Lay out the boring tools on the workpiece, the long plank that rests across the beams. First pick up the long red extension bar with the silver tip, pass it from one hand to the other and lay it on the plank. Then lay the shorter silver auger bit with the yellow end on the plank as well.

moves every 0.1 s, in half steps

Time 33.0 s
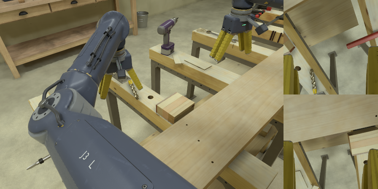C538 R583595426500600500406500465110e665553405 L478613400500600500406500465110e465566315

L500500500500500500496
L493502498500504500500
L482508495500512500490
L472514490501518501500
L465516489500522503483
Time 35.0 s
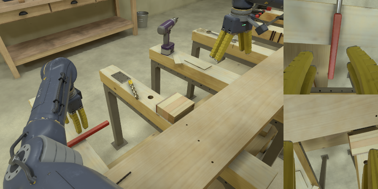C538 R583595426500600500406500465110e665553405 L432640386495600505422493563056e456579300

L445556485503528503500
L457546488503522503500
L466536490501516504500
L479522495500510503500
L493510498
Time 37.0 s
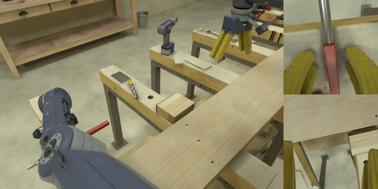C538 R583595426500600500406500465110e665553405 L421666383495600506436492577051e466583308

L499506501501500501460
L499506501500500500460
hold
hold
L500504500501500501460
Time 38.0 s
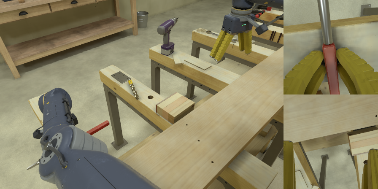C538 R583595426500600500406500465110e665553405 L421666383494600506436492577017e466583308

R493506490501488501500 L500470500
R489510483500482503492 L499442501
R487512477500476503500 L500418503
R484514474501470504487 L508404500
R483516469501464504500 L523398495e458482463
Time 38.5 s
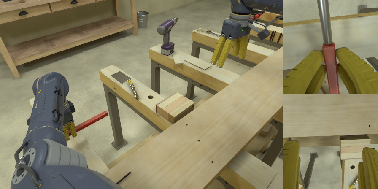C538 R580598421497600501417498445097e664556405 L423647383493600506436491577017e458582300

R484518468501464504494 L547410492500500497500e462488461
R483516469501464504500 L574434489
R483516469501464504495 L596460483499500496500
R480516469501464504500e490534495 L606480482497500494500
R482516471501462504494 L608492482497502494500
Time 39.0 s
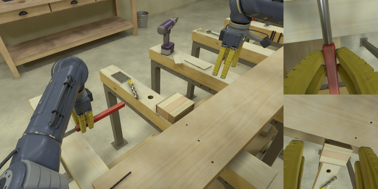C538 R575602412493600500441496420084e662564404 L446635379494600506436492577017e451584290

R483516469501462504500 L610496484497502494500
R483516469500464506494 L611494482
R483516469500464506500 L610496481500500494500
R484518471501464504494 L610496481
R482516471501464504500e486534491 L611496482497502494500
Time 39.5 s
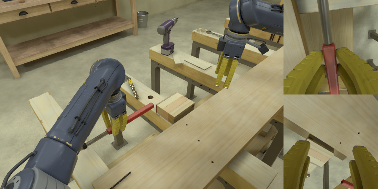C538 R570607404489599498472495404070e660571402 L475634374496600506436493577017e452587288

R483516469501464504494 L610496484497502494500
R483516469501462504500 L610496484
R483516469501462504493 L610494481499500496500
R482518468501464504500 L611494482e527506530
R482516468503464506494 L611494482499502496500
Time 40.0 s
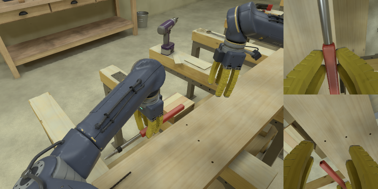C538 R566611396486599495504495400058e656580400 L501634370498600505436495577017e457588295

R482518468501464507500e481538488 L610496481499502496500
R477520469500464506496e477540486 L600496485
R475522469501464504500e472538487 L590496486499500496500
R472526469501464504500e468538486 L573494488
R470526470501464504500e467538484 L554494491
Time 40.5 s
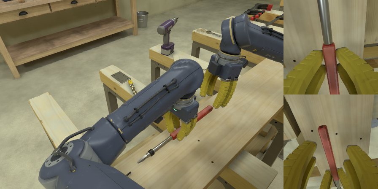C538 R559617387484598490541497409050e649590396 L528633366500600504437497577017e466588304

R471526475501466504500 L536496495500502497500
R473524479501470504500
R478520482501476504500
R482516486501482501500
R489510491501488501500
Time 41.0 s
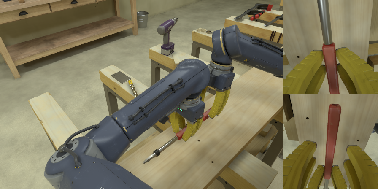C538 R552623382484598487562500421050e642597393 L532633365501600504437498578017e468588306

L500498500
hold
R500500500
hold
R495506494
R484516488501500499500
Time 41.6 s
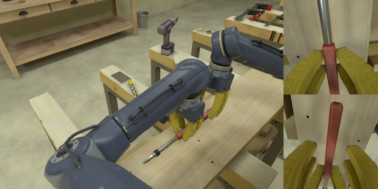C538 R552623382484598487563500422050e641599392 L532633365501600504437497578017e468588306

R478526482502500496500e471520489
R480534483502500496500
R485534489503500497500
R492530494
R496520496
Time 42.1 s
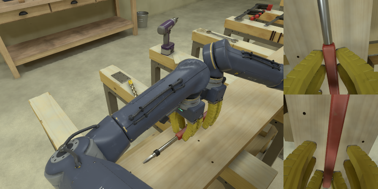C538 R547632378487598489563500422050e636604388 L532633365501600504437497578017e468588306

hold
hold
R501500499500500500460
R501500499500500500460
R500500500500500500460
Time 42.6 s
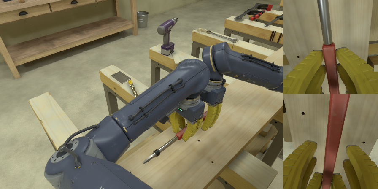C538 R547633378486598489563500422044e636605388 L532633365501600504437497578017e468588306

R500500500500500500460
R500500500500500500462
hold
hold
hold
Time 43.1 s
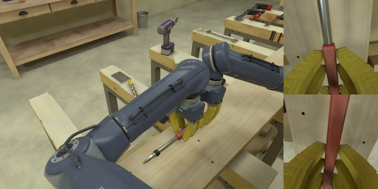C538 R547633378486598489563500422018e636605388 L532633365501600504437497578017e468588306

L500500500501500499536
hold
hold
hold
hold
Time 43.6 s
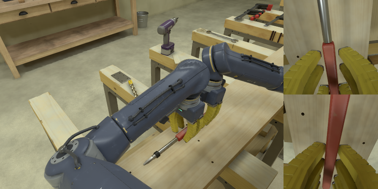C538 R547633378487599489563500422017e636605388 L532633365501600505438497578035e468589306

hold
hold
hold
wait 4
R500496500
hold
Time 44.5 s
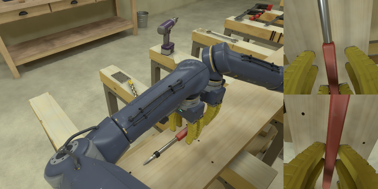C538 R547633378487599489563500422017e636605388 L532633365502600505437497578050e468589305

hold
hold
R510514499497500503500 L497480497
R519532497497500506500e527538467 L489460491
R526548496497500506500e536552454 L475450479
R527554494497500506500e539550451 L459452467
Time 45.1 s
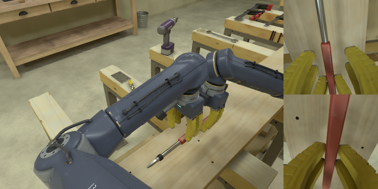C538 R551639377484598487563500422017e640612382 L529626363502600505437497578050e463583305

R524554494e533544453 L441464453
R519550497497500503500e523538457 L429476443
R511542498 L429484443
R507536499 L436486450e450486440
R503528500 L448488458e461490449
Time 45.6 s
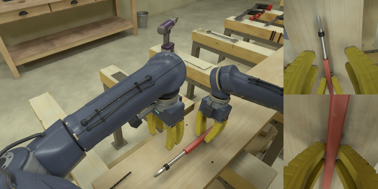C538 R555653376483597485563499422017e646621371 L512619349502600505437497578050e448577290

R500520500501500501536 L459492467e472492461
L478496482e485494478
R501500499 Le496496496
hold
hold
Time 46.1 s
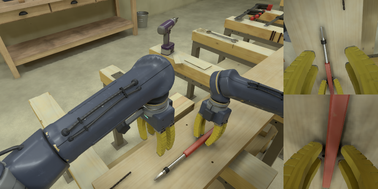C538 R555655376482597486563500422036e647623369 L507618345502600505438497578050e444576284

hold
hold
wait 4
R500502500
hold
R500502500
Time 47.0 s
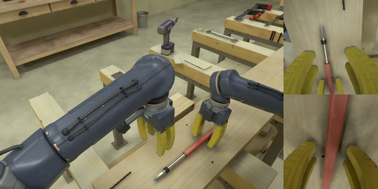C538 R555655376482597486563500422050e647623369 L507618345502600505437497578050e444576284

hold
hold
R500480500
R500458500
R498438504500498500500e495462545
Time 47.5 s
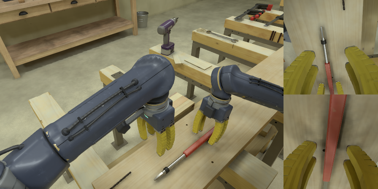C538 R555649376482597486563500422050e647620372 L507618345502600505437497578050e444576284

R492428510501496499500e486454550
R479442527510488496500e467456549
R464464546519480494500e449466539
R456484556522476494500e440480523
R455496557524474494500e440492509
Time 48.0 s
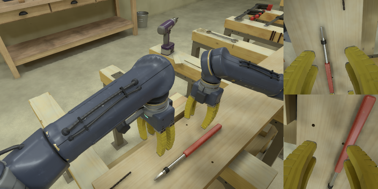C538 R547639387487599497575508434050e637611383 L507618345502600505437497578050e444576284

R455502557524474494500e442500499
R455502557524474494497e445506493
R456502556527474494497
R458502555527476494500
R458502555526476496500
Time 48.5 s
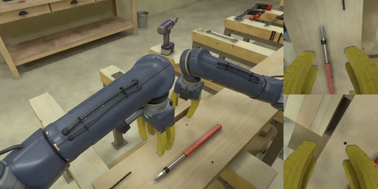C538 R535639402492598517589515456048e621611382 L507618345502600505437497578050e444576284

R458502555527474497500
R458502555529474496500
R457502553527474494500
R458502555527474494500
R458502555526474496500
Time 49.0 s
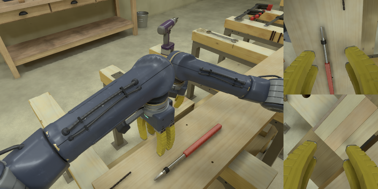C538 R525640415491593535597517480048e612609381 L507618345502600505437497578050e444576284

R458502555527474497500
R458502555527474497500
R455502555526474496500
R454502556526474496500
R455502557526472496500
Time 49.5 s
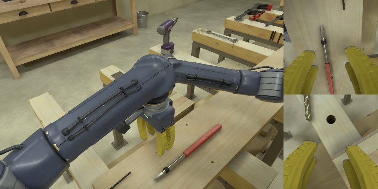C538 R511640432484582555599512510048e606602385 L507618345502600505437497578050e444576284

R455502557526472496500
R450506561526474496500
R448514564524476497500
R446526568520480498500
R445540567516484499500
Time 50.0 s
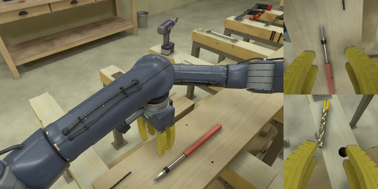C538 R497644450476571566595503532048e596594387 L507618345502600505437497578050e444576284

R449542560511488501500
R457538550508490500500
R468530540506492500500
R476522527503494500500
R489512515
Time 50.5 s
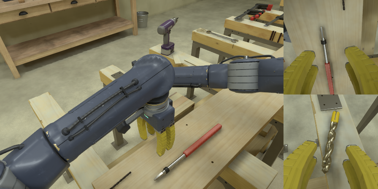C538 R488652461472568568592500538048e578588381 L507618345502600505437497578050e444576284

hold
R500504500501500501500
hold
hold
R496518496500500500492
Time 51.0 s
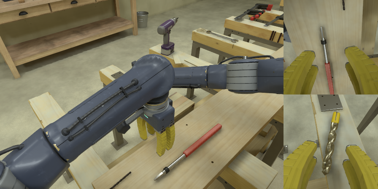C538 R488653461471567569592500539048e577588381 L507618345502600505437497578050e444576284

R492534491
R492542491
R497538497
R500532500
R500522500
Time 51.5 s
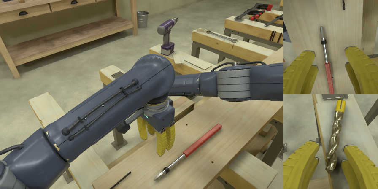C538 R487663460471567568592500539041e568589373 L507618345502600505437497578050e444576284

R500510500
hold
R501506499
R501506499499500501474
hold
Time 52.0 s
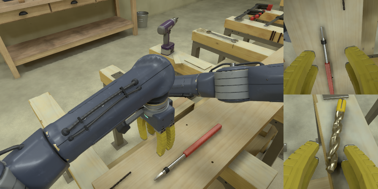C538 R487663460471567569592499539041e565588371 L507618345502600505437497578050e444576284

hold
hold
hold
R495506494
hold
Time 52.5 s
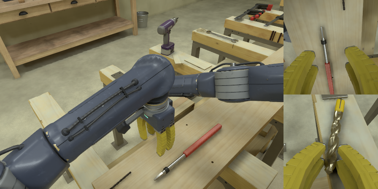C538 R487663460472567569592499539019e566588371 L507618345502600505437497578050e444576284

R500500492499500501495
R508494485
R521492475
R530494470 L500500500
R531498466
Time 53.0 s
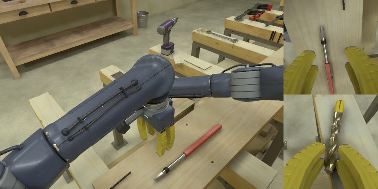C538 R491662454471567568592500539019e581595379 L507618345502600505437497578050e444576284

R531498466
R528498469
R524500476
R518504481
R515508487500500500520
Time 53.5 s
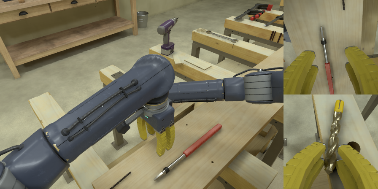C538 R498663447471567568592500539019e594601382 L507618345502600505437497578050e444576284

R507506493
hold
hold
hold
hold
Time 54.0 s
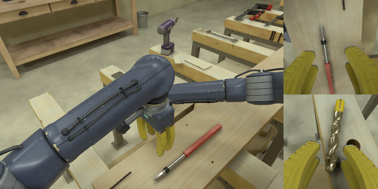C538 R498663447471567568592500539039e595602382 L507618345502600505437497578050e444576284

hold
hold
R500500503
R496496517503498500500
R490494534504498502500
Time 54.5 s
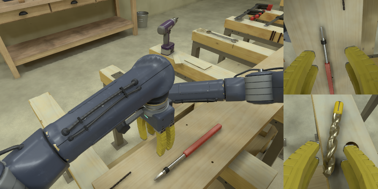C538 R498663449471566569592500540040e595601382 L507618345502600505437497578050e444576284

R482492546506496503500
R479496554506496503500
R483500556504496502500
R482498549504496502500
R487498539504498502500
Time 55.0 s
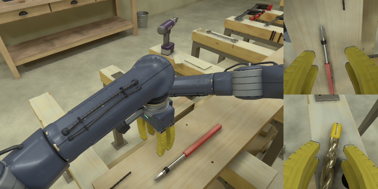C538 R493662463467563571591500542040e583594380 L507618345502600505437497578050e444576284

R489500529503498503500
R495500515
R498500504
hold
hold
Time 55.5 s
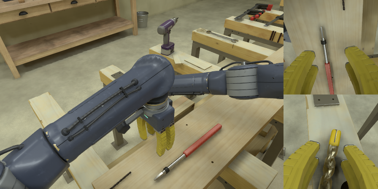C538 R492662466466562571590500543040e577592378 L507618345502600505437497578050e444576284

R500502500499506499500
R503506500499510499500
R501506499497510500500
R506506500496510498500
R506508497497508497500
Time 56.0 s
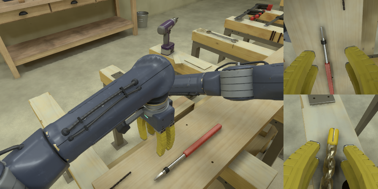C538 R492663466471563572593501537039e571590375 L507618345502600505437497578050e444576284

R504508496499506499500
R504508496499504499490
R504508496499502499490
R503508497497502500490
R504508499497502500490
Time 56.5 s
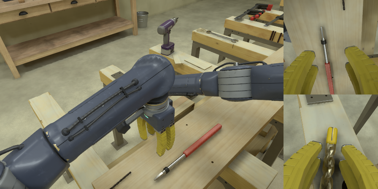C538 R493663466474564572594500534032e569589373 L507618345502600505437497578050e444576284

R503508497500500500490
R503508497500500500490
R503508497500500500490
R500508497500500500490
R501508499500500500494
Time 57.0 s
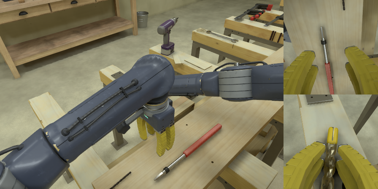C538 R493663466474564572594500534019e569590374 L507618345502600505437497578050e444576284

hold
R501506499
R501498499
R501486499
R500468500
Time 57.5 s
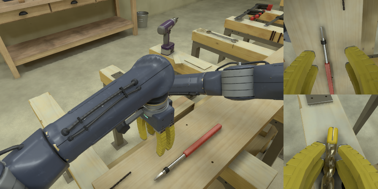C538 R493661466474564572594500534019e572590376 L507618345502600505437497578050e444576284

R500454500
R500446500
R500442500
R499446501e524482527
R499456501
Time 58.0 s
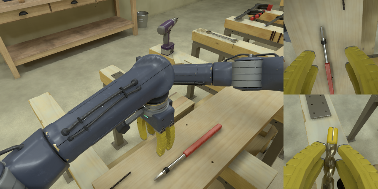C538 R493648465474564572594500534019e582588384 L507618345502600505437497578050e444576284

R501476501
hold
hold
hold
R517496489
R538494479
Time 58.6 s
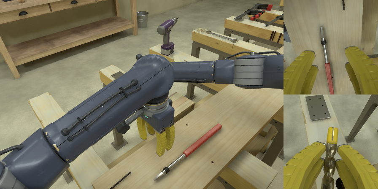C538 R494645465474564572594500534019e586588386 L507618345502600505437497578050e444576284

R558494471
R571492465
R584492459
R593490453
R596494451
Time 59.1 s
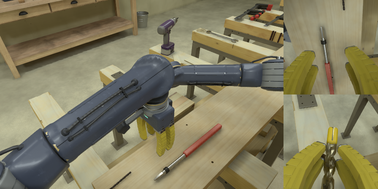C538 R514643454474564572594500534019e614597391 L507618345502600505437497578050e444576284

R594498452
R594500452
R596502451
R594502452
R596502453
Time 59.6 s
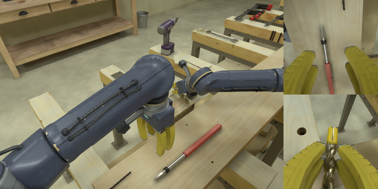C538 R540642441473564572594500534019e642601390 L507618345502600505437497578050e444576284

R597502452
R596502451
R596502451e593484486
R596502451e591480484
R593502453
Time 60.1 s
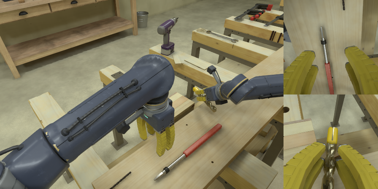C538 R566643428473564572594500534019e668599386 L507618345502600505437497578050e444576284

R587502456
R580502460
R572504464
R558514469
R545526475
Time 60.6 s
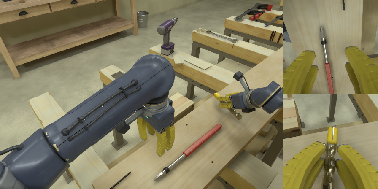C538 R586644417474564572594500534019e687593380 L507618345502600505437497578050e444576284

R528534486
R513536494
R506532497
R501524499499500499527
R500512500
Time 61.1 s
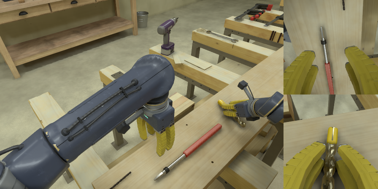C538 R590653415474564572594500534019e689595377 L507618345502600505437497578050e444576284

R500504500
hold
hold
hold
R497500500
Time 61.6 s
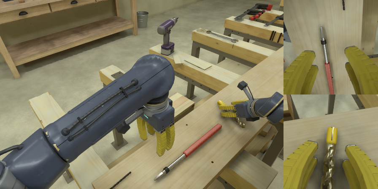C538 R590653415474564572594500534046e689594377 L507618345502600505437497578050e444576284

R499482499
R500460500
R501440501
R499428501
R499422501
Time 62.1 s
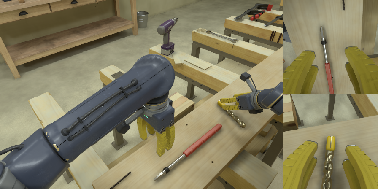C538 R590641415474564572594500534047e691590379 L507618345502600505437497578050e444576284

R500424500
R501434501
R501450501
R499472501
hold
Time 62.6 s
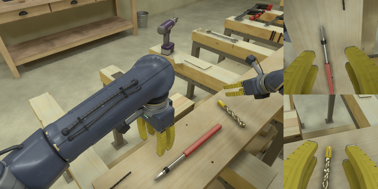C538 R590626415474565572594500534047e691585382 L507618345502600505437497578050e444576284

hold
hold
hold
hold
hold
